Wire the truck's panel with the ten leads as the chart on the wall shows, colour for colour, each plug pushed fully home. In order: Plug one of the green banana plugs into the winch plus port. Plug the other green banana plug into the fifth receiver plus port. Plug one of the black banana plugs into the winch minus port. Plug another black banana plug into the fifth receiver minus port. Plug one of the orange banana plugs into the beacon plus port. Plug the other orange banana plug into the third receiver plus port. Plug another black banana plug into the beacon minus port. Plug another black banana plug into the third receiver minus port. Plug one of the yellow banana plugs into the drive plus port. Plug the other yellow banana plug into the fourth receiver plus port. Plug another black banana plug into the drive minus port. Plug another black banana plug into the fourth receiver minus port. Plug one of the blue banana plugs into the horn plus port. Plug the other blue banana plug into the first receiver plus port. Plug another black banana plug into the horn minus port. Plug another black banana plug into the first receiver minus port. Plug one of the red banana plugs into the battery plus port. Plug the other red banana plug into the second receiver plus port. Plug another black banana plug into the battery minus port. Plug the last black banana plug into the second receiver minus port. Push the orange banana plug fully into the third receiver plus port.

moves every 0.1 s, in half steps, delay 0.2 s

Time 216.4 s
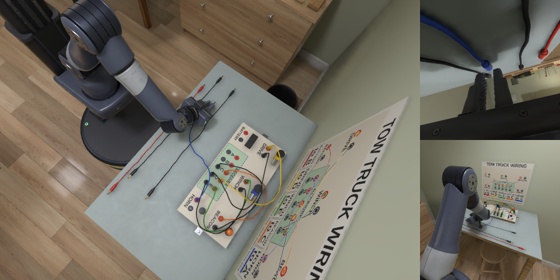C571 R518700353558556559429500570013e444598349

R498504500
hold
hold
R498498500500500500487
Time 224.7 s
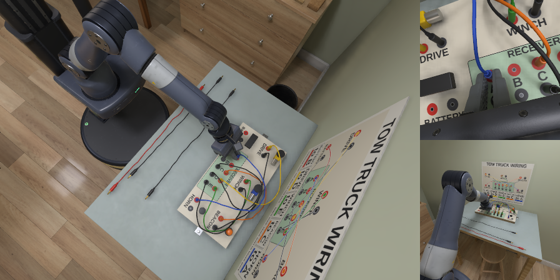C571 R540695297545583467440500420010e452602352

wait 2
R498496500
R498496500500500500511
hold
R498498500
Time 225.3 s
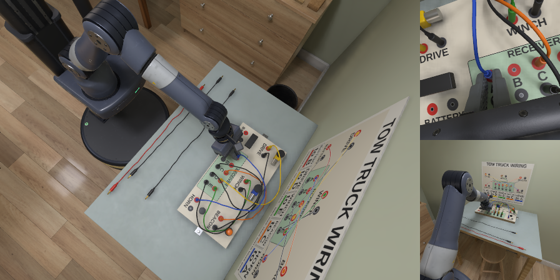C571 R540695297544583467440500420010e452602352

hold
R496498501
R491482507
R484462512499498504500
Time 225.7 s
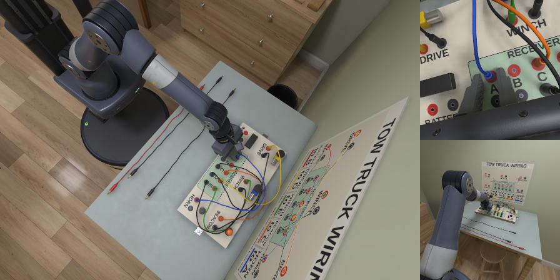C571 R541695297544583467440500420021e452602352

R475440517498490516500
R467428521496480528500
R460416525494470540500
R453416519493466548500
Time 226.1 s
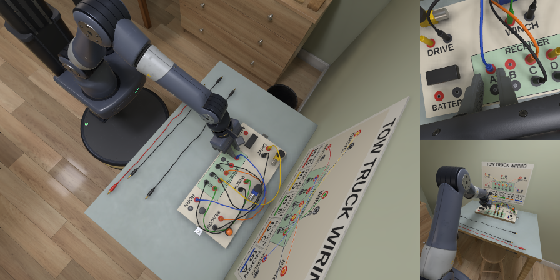C571 R537686299539586468444495417021e448599355

R441428506493466549500
R429446488493466549507
R416466468493466548500
R406482452493466546500
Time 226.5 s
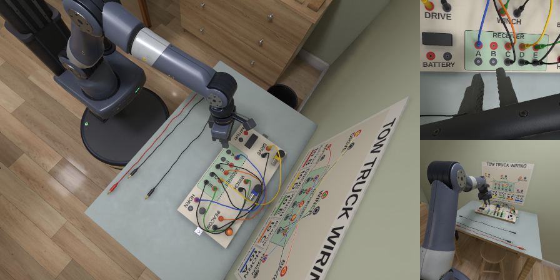C571 R526669302516594470471475407021e444595358

R401492445493468546500
R399498443494470544500
R401500441494472542500
R399500441494470544500
